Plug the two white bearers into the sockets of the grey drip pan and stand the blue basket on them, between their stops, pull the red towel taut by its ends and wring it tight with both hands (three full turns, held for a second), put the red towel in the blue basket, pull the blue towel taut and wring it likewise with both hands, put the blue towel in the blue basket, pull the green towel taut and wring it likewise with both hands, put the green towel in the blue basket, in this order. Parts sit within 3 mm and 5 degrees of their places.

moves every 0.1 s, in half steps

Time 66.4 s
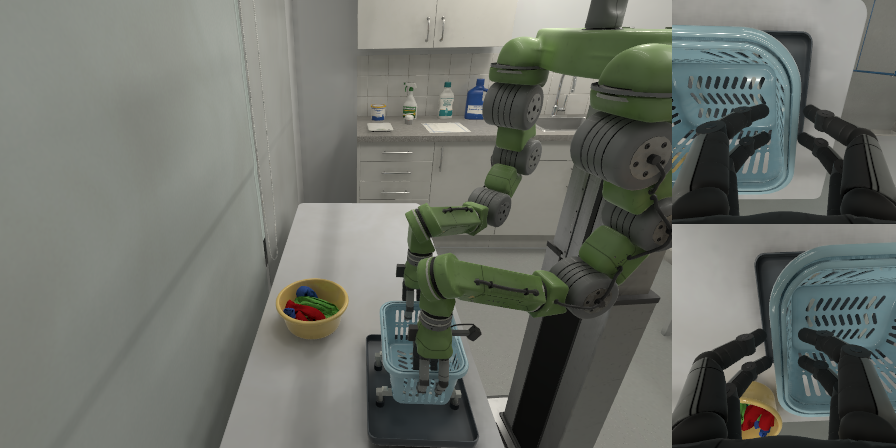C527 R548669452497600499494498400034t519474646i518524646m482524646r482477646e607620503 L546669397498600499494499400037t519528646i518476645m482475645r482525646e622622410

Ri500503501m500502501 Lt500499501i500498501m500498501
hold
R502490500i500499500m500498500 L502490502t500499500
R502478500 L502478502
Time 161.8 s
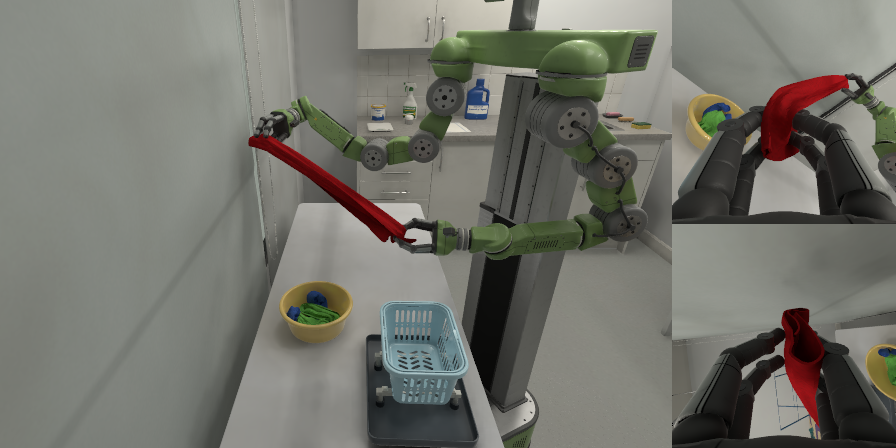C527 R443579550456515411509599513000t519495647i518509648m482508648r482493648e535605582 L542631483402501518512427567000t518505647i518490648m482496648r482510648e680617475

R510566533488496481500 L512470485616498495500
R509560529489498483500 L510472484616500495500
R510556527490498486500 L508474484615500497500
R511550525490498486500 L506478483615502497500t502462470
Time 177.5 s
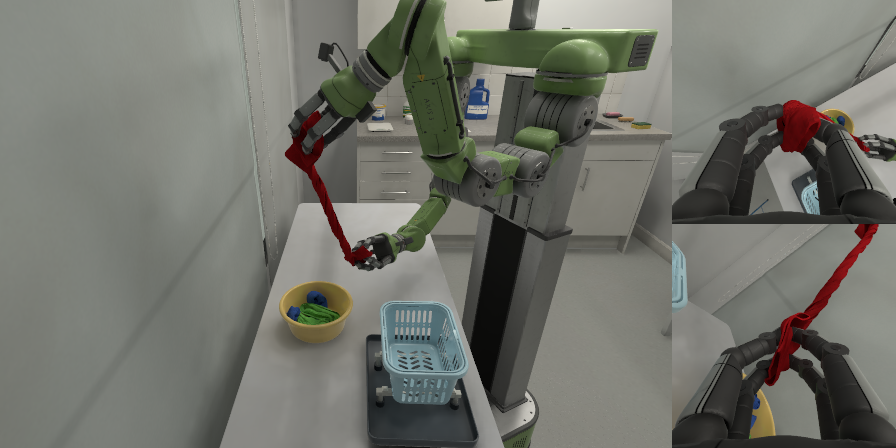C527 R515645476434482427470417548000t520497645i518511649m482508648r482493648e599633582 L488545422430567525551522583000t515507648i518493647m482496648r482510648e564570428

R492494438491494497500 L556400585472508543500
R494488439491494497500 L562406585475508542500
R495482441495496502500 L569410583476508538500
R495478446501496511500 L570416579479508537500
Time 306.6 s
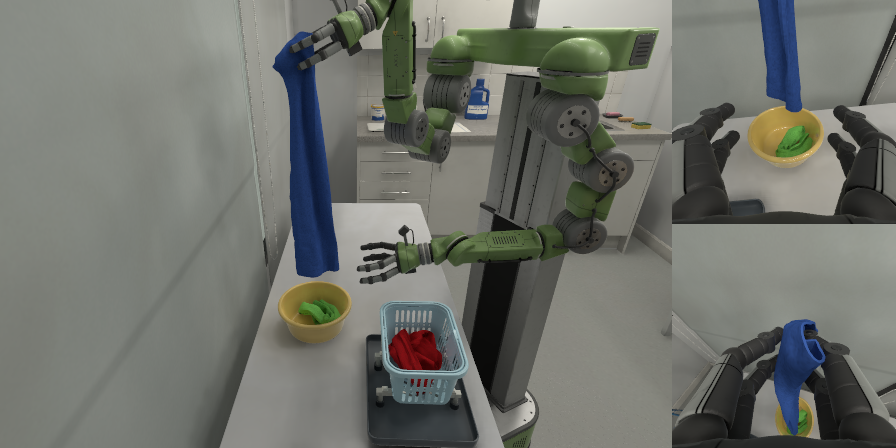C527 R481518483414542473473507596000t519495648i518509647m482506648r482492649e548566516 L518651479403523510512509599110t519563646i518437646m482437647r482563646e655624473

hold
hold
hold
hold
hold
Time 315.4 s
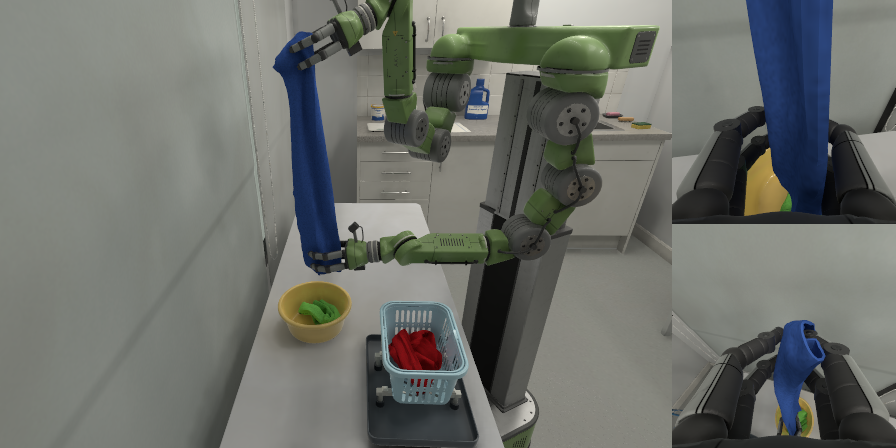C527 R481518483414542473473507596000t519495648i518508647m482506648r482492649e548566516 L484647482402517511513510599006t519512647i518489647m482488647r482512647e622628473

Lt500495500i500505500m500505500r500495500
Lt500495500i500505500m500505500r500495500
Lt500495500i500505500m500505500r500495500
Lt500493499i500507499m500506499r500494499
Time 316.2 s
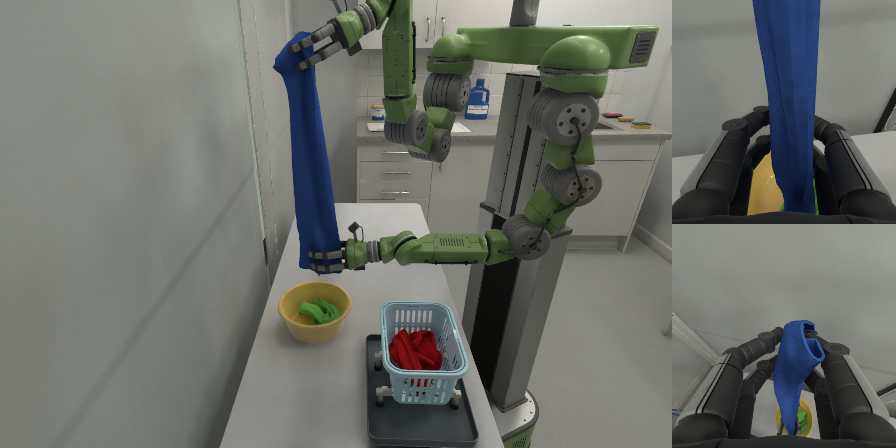C527 R481518483414542473473507596000t519495648i518508647m482506648r482492649e548566516 L484647482402517511513510599000t518507649i518493649m482493648r482507648e622628473

Lt500458467i500553450m500552451r500448451
hold
Lm500550454r500448452
Lt501460468
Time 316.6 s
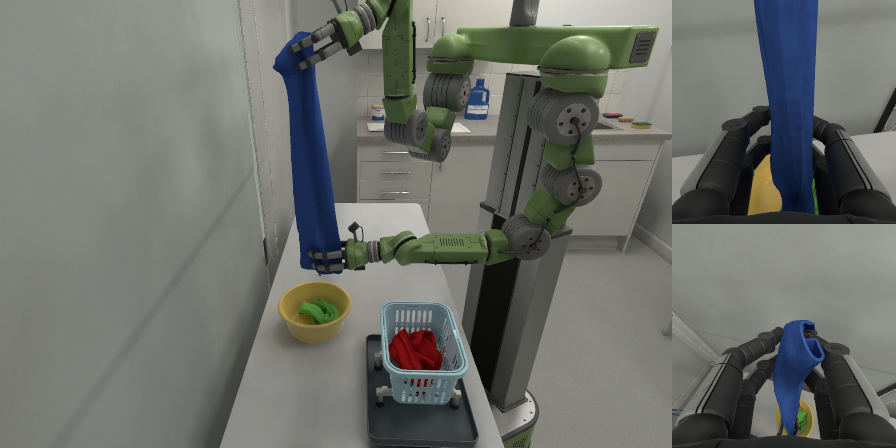C527 R481518483414542473473507596000t519495648i518508647m482506648r482492649e548566516 L484647482402517511513510599000t517506648i518492649m482496646r482507648e622628473

hold
Lr500447451
hold
hold
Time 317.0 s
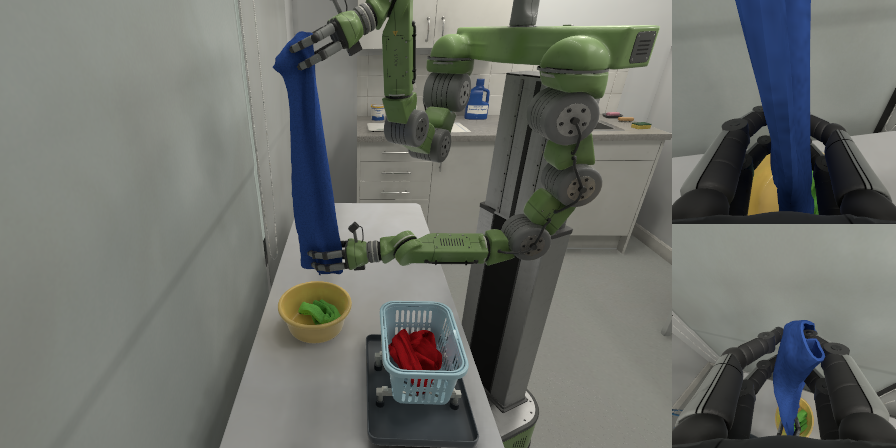C527 R481518483414542473473507596000t519495648i518508647m482506648r482492649e548566516 L484647482402517511513510599000t517506648i518493648m482496646r482508648e622628473

hold
hold
hold
hold
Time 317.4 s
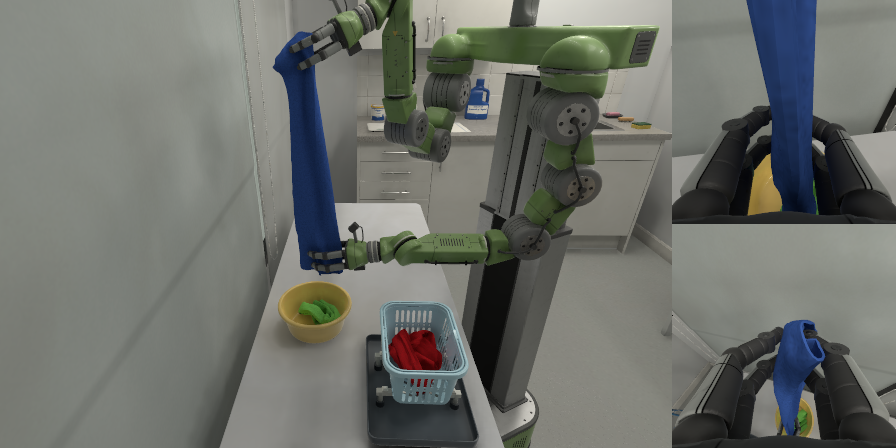C527 R481518483414542473473507596000t519495648i518508647m482506648r482492649e548566516 L484647482402517511513510599000t517506648i518493648m482496647r482508648e622628473

hold
hold
Lt502460469
hold
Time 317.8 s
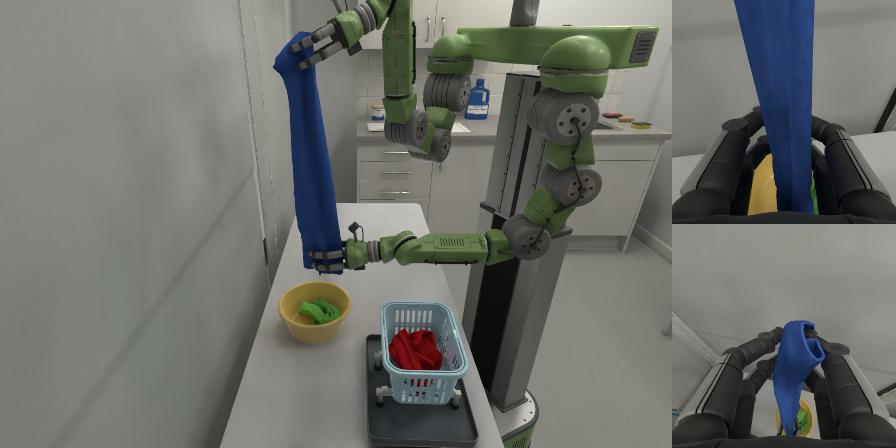C527 R481518483414542473473507596000t519495648i518508647m482506648r482492649e548566516 L484647482402517511513510599000t516505648i518493649m482496647r482508648e622628473

hold
hold
Lm500550453
hold
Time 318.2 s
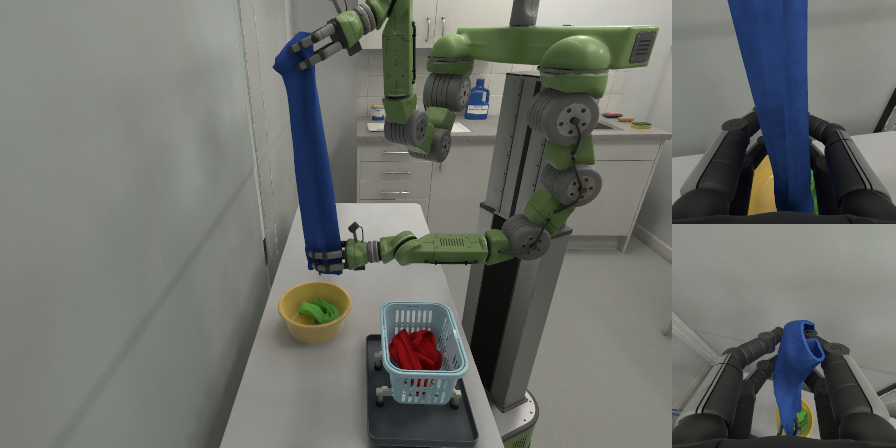C527 R481518483414542473473507596000t519495648i518508647m482506648r482492649e548566516 L484647482402517511513510599000t516505648i518493649m482495647r482508648e622628473

hold
hold
hold
hold
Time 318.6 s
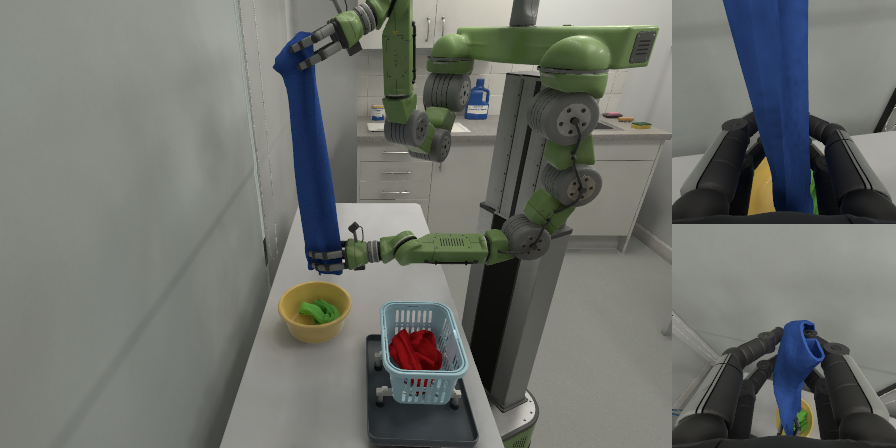C527 R481518483414542473473507596000t519495648i518508647m482506648r482492649e548566516 L484647482402517511513510599000t516505648i518493649m482495647r482508648e622628473

hold
hold
hold
hold
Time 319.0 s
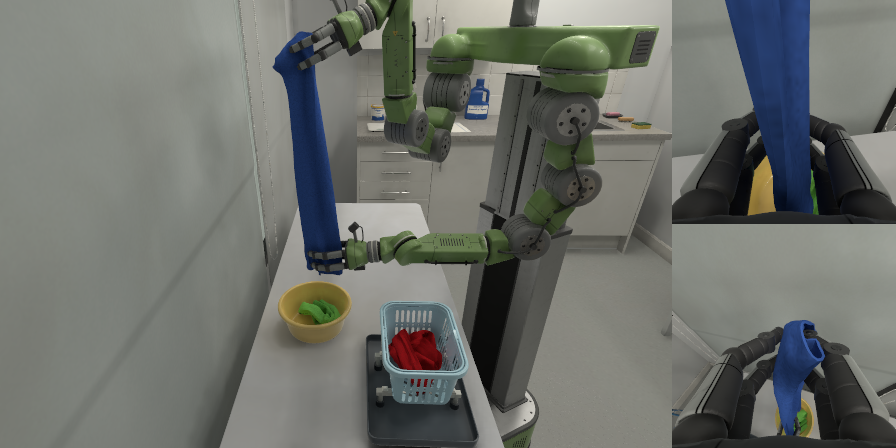C527 R481518483414542473473507596000t519495648i518508647m482506648r482492649e548566516 L484647482402517511513510599000t516505648i518493649m482495647r482508648e622628473

hold
hold
hold
hold
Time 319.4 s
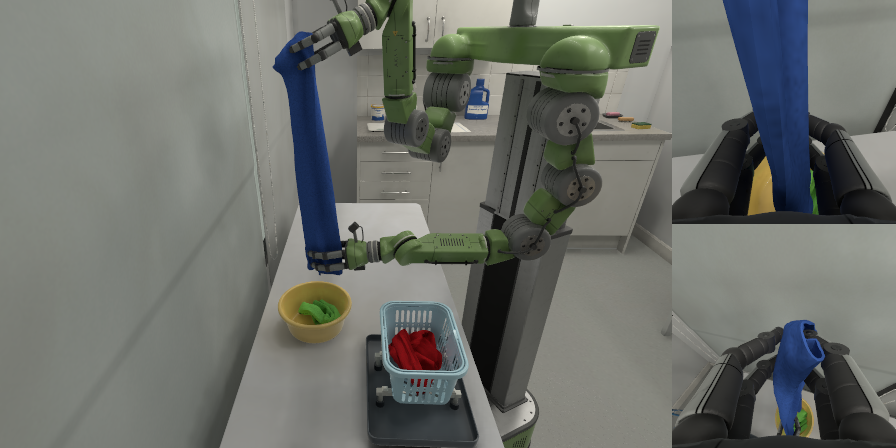C527 R481518483414542473473507596000t519495648i518508647m482506648r482492649e548566516 L484647482402517511513510599000t516505648i518493649m482495647r482508648e622628473

hold
hold
hold
R489502513496502499500 L516502501500502500500
R471508528491504495500 L534506501497502501500
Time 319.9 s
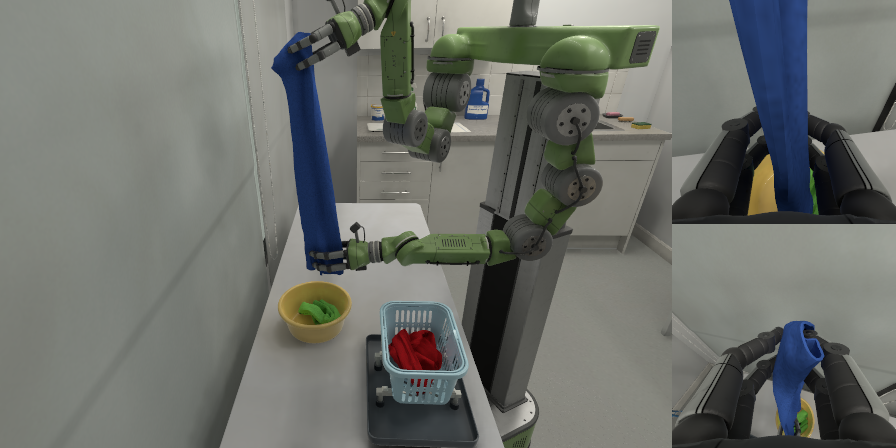C527 R480518484414542473473508596000t519495648i518508647m482506648r482492649e547566517 L485647482402517512514510598000t516505648i518493649m482495647r482508648e623628473

R450516546486508493500 L556508502494504500500
R434524562482510490500 L573506502491506501500
R424534573479508487500 L586502502491506501500
R423542577478508484500e454520571 L589496501490504503500
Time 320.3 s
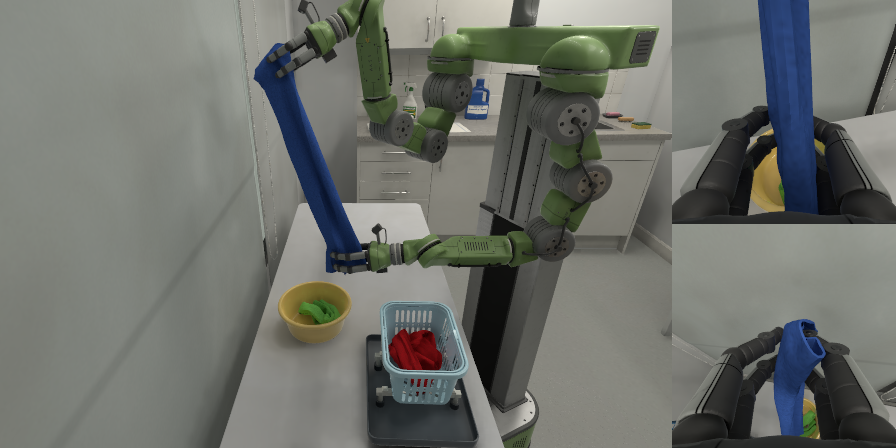C527 R464525497416546472481524595000t519495648i518508647m482506648r482492649e539568528 L502649482403518515518516597000t516505648i518493649m482495647r482508648e637629473

R427552578479506482500e456524572 L587488500492504506500e548502502
R431558578477504480500 L585484499e581486505
R437564578477504480500 L581476498501500504500
R446570579476502477500 L575476498505500504500
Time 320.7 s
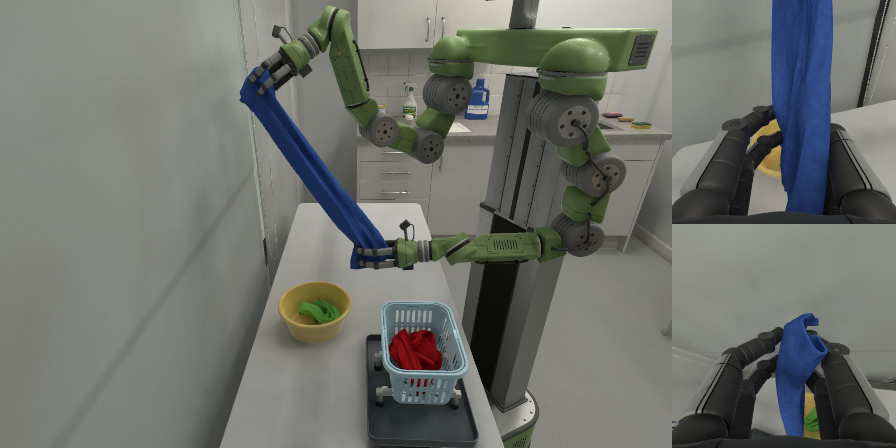C527 R450539514423554466489541590000t519495648i518508647m482506648r482493649e532573544 L519645481402515515518519596000t516505648i518493649m482495647r482508648e655627474

R454576577475500474500 L568474500515498505500
R461580577475500474500 L563472501524496504500
R467584577473498474500 L557470501537494502500
R476588576473496474500 L551470499552494501500
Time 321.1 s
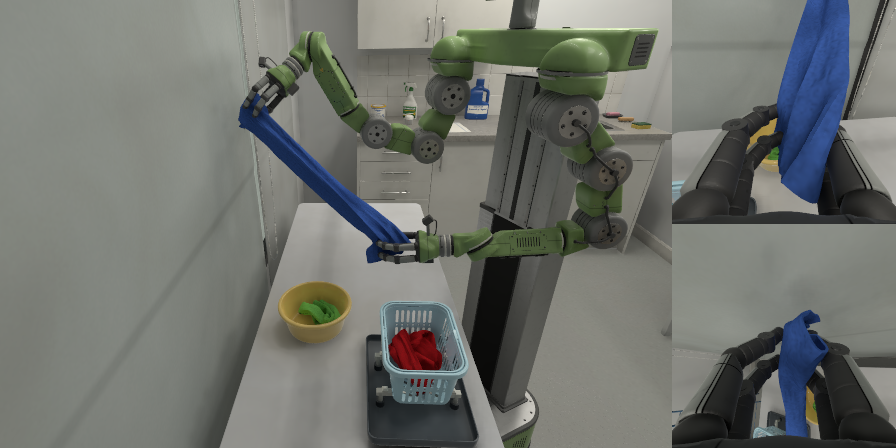C527 R442557530435560454498560580000t519495648i518508647m482506648r482493649e531578559 L532639481402510515515498599000t516505648i518493649m482495647r482508648e668622475

R485592573471496473500e503536560 L545468499570494499500
R493594570469494473500 L541468497585492498500
R501594566469492474500 L533468496598492498500t503460469
R507590560468492476500 L527468495609494497500
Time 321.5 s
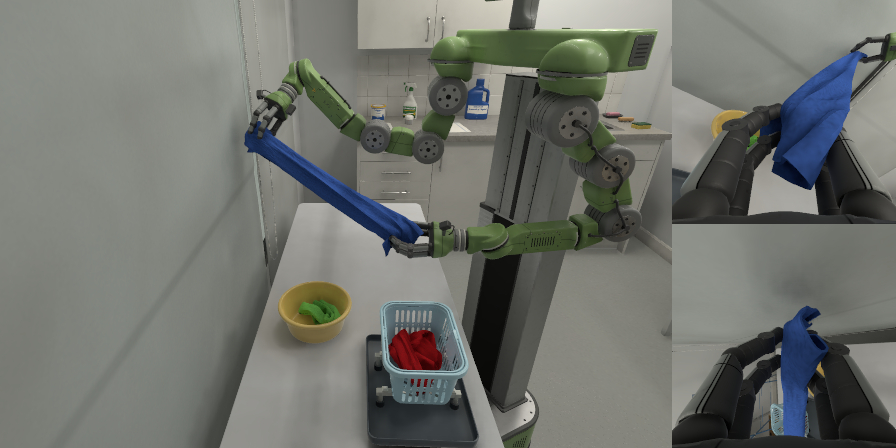C527 R441575543447560440507574567000t519495648i518508647m482506648r482493649e533586571 L539633480401504515510447584000t516506648i518493649m482495647r482507648e677618477

R512584551469492479500 L522468493614496499500
R515576543470492483500 L518470491614496499500
R517570537472492488500 L514474490615498497500
R516562533474492491500 L510476489615500497500
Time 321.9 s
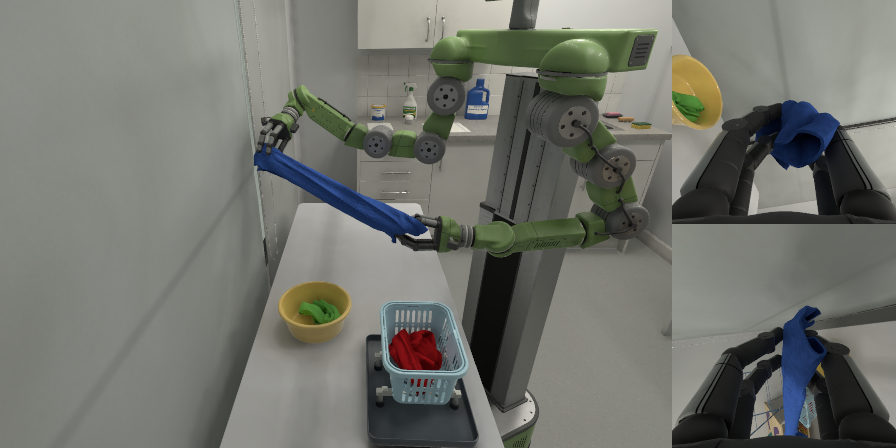C527 R444593553459549423514587547000t519495648i518508647m482506648r482493649e536592578 L542625479401494512507401507000t516506648i518493648m482496647r482507648e680616476

R515558530474492491500 L508476488614502499500
R512554527475494493500 L508478488614504501500
R511550525476496496500 L508480488614506501500m500549454
R511548523476496496500 L506482487614506499500
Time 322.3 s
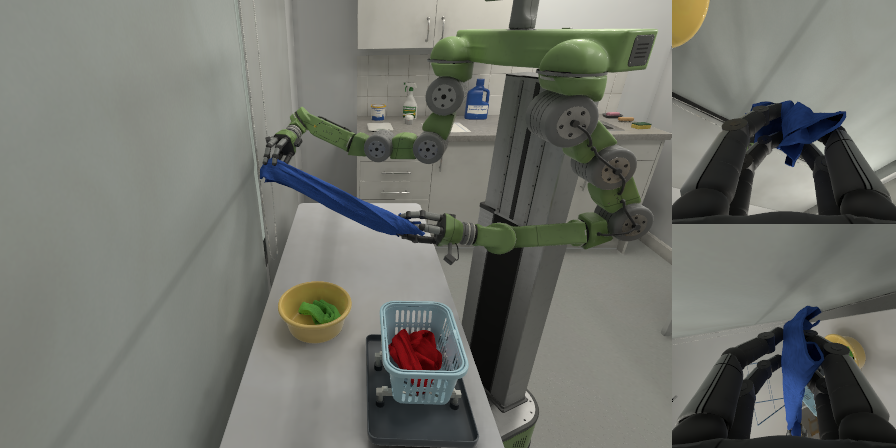C527 R446603558464536414517593532000t519495648i518508647m482506648r482493649e538597583 L543621478401487508506421439000t515506648i518493648m482496647r482507648e681616474

R510544520477496499500 L506484487614508499500
R506542519479496499500 L506484487612510500500
R502542518480498502500 L504486489612512500500
R502540518480500502500 L503486492614512499500
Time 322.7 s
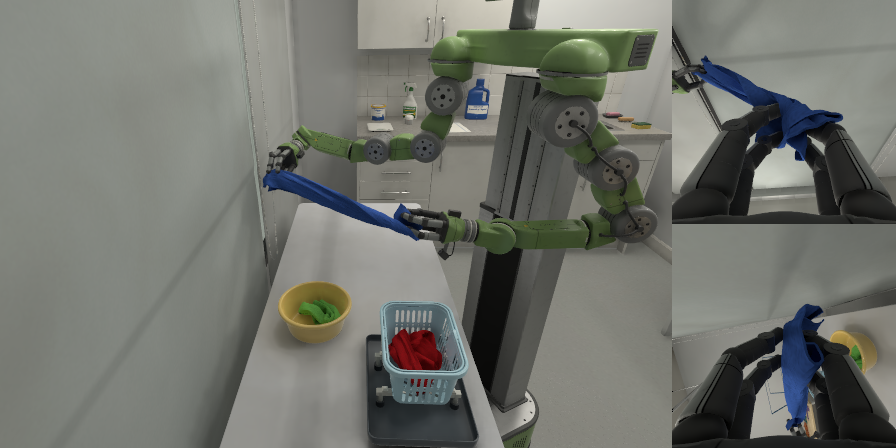C527 R447613563466520408517597515000t519495648i518508647m482506648r482493649e538600586 L544617476402482502497501400000t515506648i518492649m482496647r482507648e682615470

R501538515482500502500 L501488496614514499500
R500536513482500502500 L501490498612514500500
R499536510484500505500 L499492497612514500500
R499534508484502505500 L496492499613516498500
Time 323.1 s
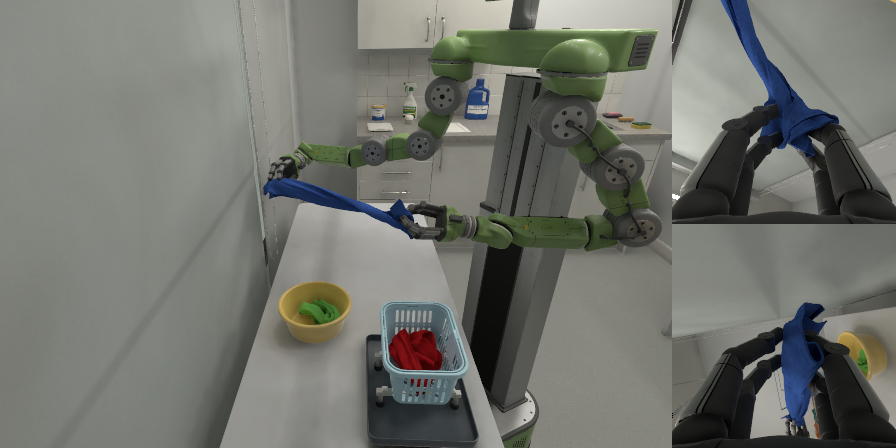C527 R447621566465506407515599501000t519495648i518508647m482506648r482493649e536603589 L543614475402483498488574434000t516505648i518493648m482496647r482508648e680615465

R497532508486504504500m500448451 L495494502613516497500
R497532508486504504500 L494494506613514497500
R498528506486504504500 L492498506613512497500
R499526504488504504500 L489498507613512497500
